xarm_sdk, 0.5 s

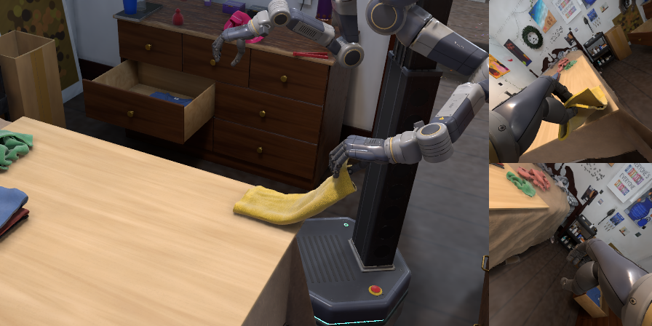R 434 -223 187, 25 -7 -97, 93 -26 25, 39, tips 15 20 124, 22 74 126, 4 74 125, -13 75 122, -28 77 109. L 231 450 189, 37 -22 -90, -78 46 -43, 3, tips 15 -38 124, 20 -55 125, 4 -57 124, -13 -51 122, -27 -53 109. Base. Camera 661 1556 943, -15 -83 -54, -99 14 5
right.set_servo_cartesian([433.5, -223.4, 187.0, 165.2, 0.1, 74.7])
right.set_gripper_position(348)
right.move_thumb(14.6, 19.8, 124.2)
right.move_index(21.5, 73.8, 125.7)
right.move_middle(3.7, 74.5, 125.5)
right.move_ring(-12.6, 74.6, 121.7)
right.move_little(-27.7, 77.0, 109.4)
left.set_servo_cartesian([230.9, 450.4, 189.0, -154.5, -0.2, -120.4])
left.set_gripper_position(31)
left.move_thumb(15.2, -37.6, 123.9)
left.move_index(20.3, -55.4, 125.0)
left.move_middle(4.5, -56.8, 124.5)
left.move_ring(-12.6, -51.3, 121.7)
left.move_little(-27.4, -53.3, 109.3)
base.move(0.0, 0.0, 0.0)

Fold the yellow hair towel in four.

right.set_servo_cartesian([433.7, -223.4, 186.9, 165.3, 0.1, 74.7])
right.set_gripper_position(346)
right.move_thumb(14.7, 19.6, 124.2)
right.move_index(21.5, 73.6, 125.7)
right.move_ring(-12.5, 74.4, 121.7)
right.move_little(-27.0, 76.8, 109.4)
left.set_servo_cartesian([223.2, 455.3, 206.6, -156.3, -0.2, -120.7])
left.set_gripper_position(0)
left.move_thumb(17.0, -53.0, 118.3)
left.move_index(20.0, -47.0, 121.9)
left.move_middle(3.9, -53.4, 123.1)
left.move_ring(-12.6, -52.1, 121.7)
left.move_little(-27.5, -53.2, 109.4)
